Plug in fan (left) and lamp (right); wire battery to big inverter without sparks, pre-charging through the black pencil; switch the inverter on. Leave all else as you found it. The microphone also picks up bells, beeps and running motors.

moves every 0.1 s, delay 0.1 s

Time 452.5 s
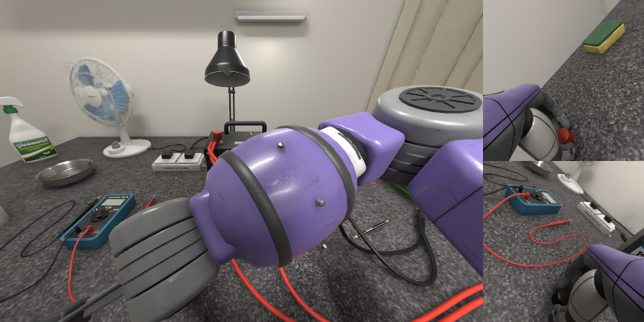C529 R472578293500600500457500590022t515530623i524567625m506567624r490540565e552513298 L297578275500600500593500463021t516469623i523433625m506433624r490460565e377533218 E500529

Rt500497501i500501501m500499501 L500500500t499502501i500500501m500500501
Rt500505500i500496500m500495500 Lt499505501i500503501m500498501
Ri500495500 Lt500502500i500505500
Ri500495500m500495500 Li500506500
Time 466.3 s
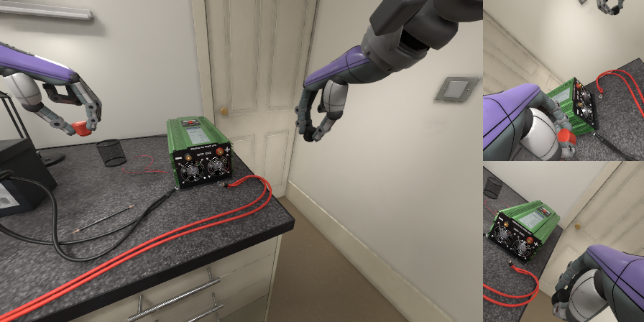C529 R535520326499599517462484591014t514533624i523563625m505562625r490543556e608508271 L425518325499598520432514428014t515468624i524439625m508438626r490457556e383520248 E500529

B500495497
hold
hold
Lt505469487i498514495
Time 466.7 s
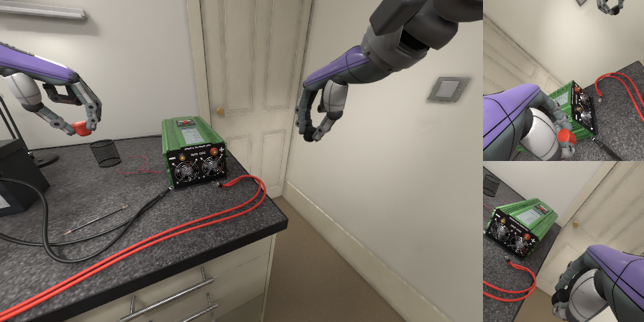C529 R535520326499599517462484591014t514533624i523563625m505562625r490543556e608508271 L425518325499598520432514428014t515468624i524439625m508438626r490457556e383520248 E500529

hold
hold
hold
hold
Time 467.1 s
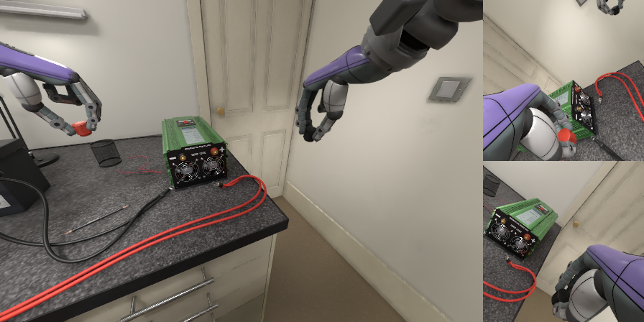C529 R535520326499599517462484591014t514533624i523563625m505562625r490543556e608508271 L425518325499598520432514428014t517468625i525439625m508439625r490457556e383520248 E500529

R490506502499498500500
R480512505499497500500
R469519508498495499500
R461523510497494499500
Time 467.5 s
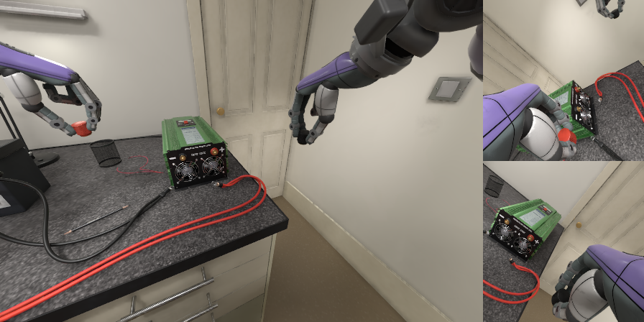C529 R531523327499599516460485591014t514533624i523563625m505562625r490543556e606508273 L425518325499598520432514428014t517468625i525439625m508439625r490457556e383520248 E500529

R458525511497493499500
R457526511497493500500e473504524
R459525510497493500500e472504522
R458525511497493500500e470506522
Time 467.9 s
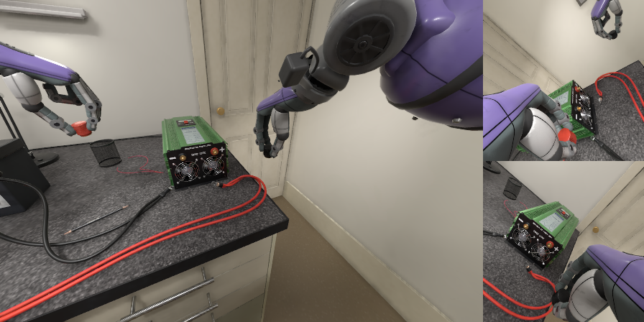C529 R514533331499599512452489587014t514533624i523563625m505562625r490543556e596510283 L425518325499598520432514428014t517468625i525439625m508439625r490457556e383520248 E500529

R458525511498494500500e470507520
R458525511498494500500 Lt501469487
R458525511497493500500
R459525510497493500500
